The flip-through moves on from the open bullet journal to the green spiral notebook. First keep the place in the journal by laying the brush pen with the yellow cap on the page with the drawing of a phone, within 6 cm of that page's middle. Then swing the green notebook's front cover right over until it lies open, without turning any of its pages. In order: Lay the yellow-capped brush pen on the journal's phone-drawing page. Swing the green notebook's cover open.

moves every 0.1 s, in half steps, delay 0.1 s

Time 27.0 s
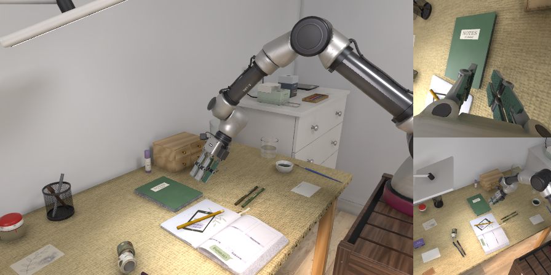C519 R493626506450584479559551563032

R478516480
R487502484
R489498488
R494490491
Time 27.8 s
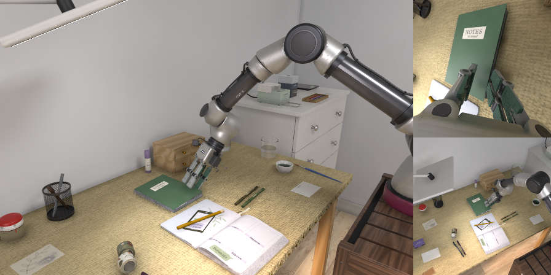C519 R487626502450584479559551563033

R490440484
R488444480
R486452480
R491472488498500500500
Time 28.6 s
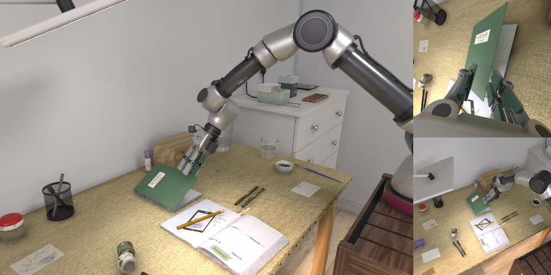C519 R484613498450584478559551562032

R496484493502500502500
R485466479506502501500
R473450459513504501500
R462444443520508500500
R451448429525508501500
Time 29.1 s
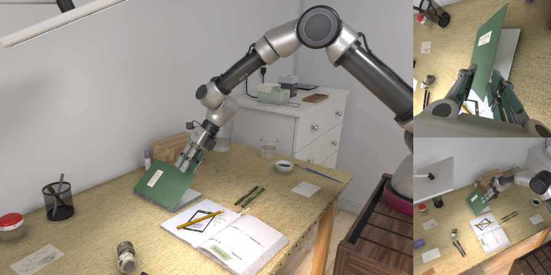C519 R480607493449584484560548564032

R443452422526508505500
R442464418525506501500
R439472414525502495500
R440488416526498486500
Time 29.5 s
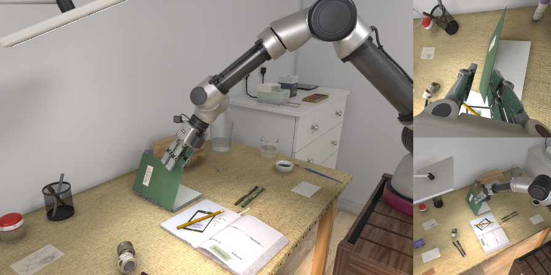C519 R469599478449586501563537568032

R443502424529494484500
R450516437531492481500
R458524443530488479500
R462532453530488479500
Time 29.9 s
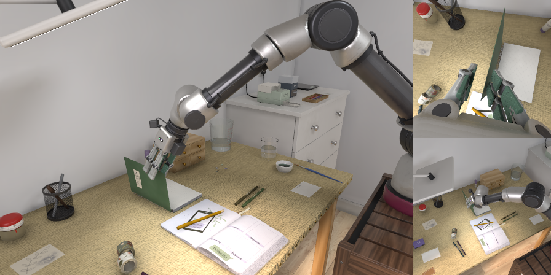C519 R458600464460590517563514576032

R464536456530490479500
R467538460533492481500
R472540461536494484500
R472544461536496488500
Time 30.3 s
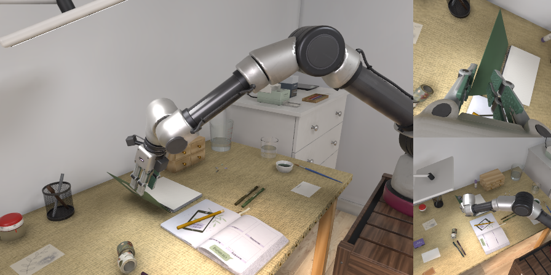C519 R451608455471590534558488581032

R472554461535496491500
R474560464529496494500
R482562471522496499500
R488554480517496503500
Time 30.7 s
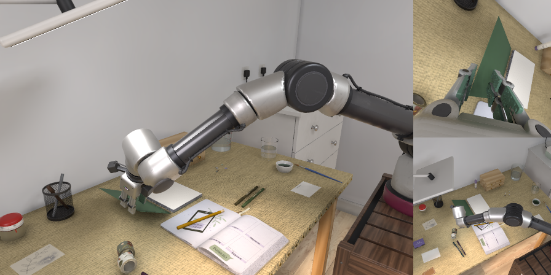C519 R445619448476582552554467577032

R493544487511496504500
R496532493507498503500
R499522496
R496512491502498502500
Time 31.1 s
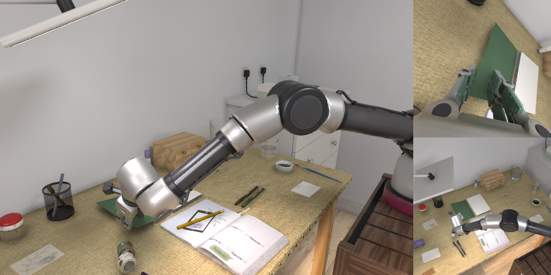C519 R443628445474577558554462575032

R489502484
R488498480
hold
hold
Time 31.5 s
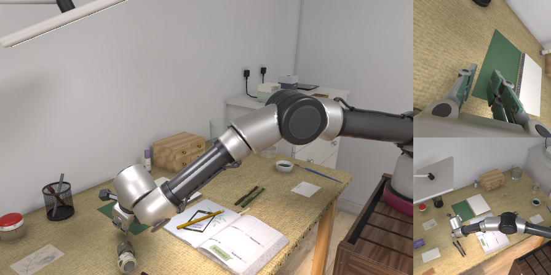C519 R441629442473577558553462576032

R502496502
hold
R502492502
R506476501
R512454500498500500540
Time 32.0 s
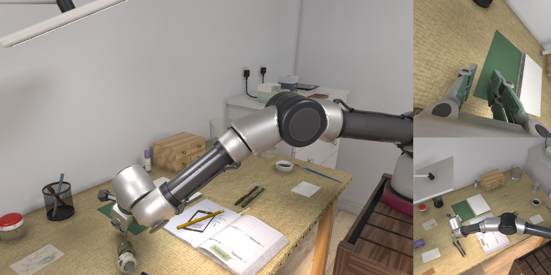C519 R441629442473577558553462576032

R524430499493496504540
R537416501487492507540
R551412500480486510540
R559420498476484511540
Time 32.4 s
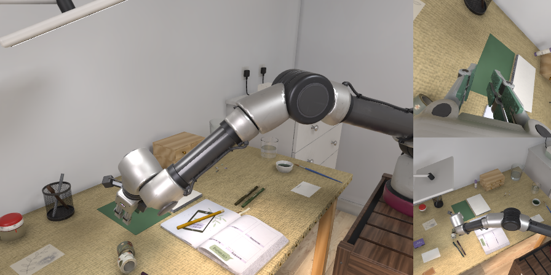C519 R446616442468579552551468580049

R555436499478484511540
R545454501481488508539
R529476500
hold
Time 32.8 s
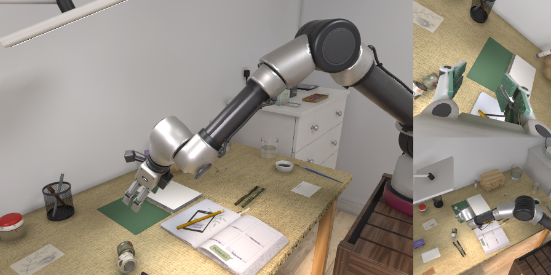C519 R455605441458583537545483588090

R504498499498500498500
hold
hold
hold
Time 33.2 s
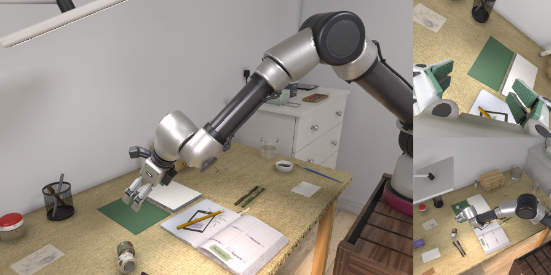C519 R456605441458583536544484588112

R502496500
hold
hold
hold
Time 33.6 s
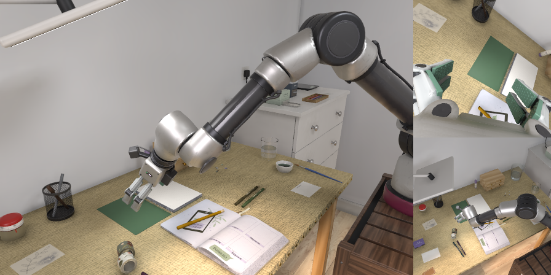C519 R456605441458583536544484588112

hold
hold
hold
hold
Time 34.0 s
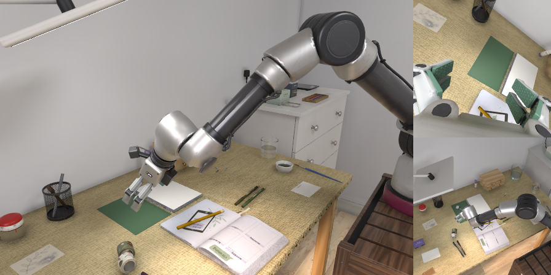C519 R456605441458583536544484588112

done
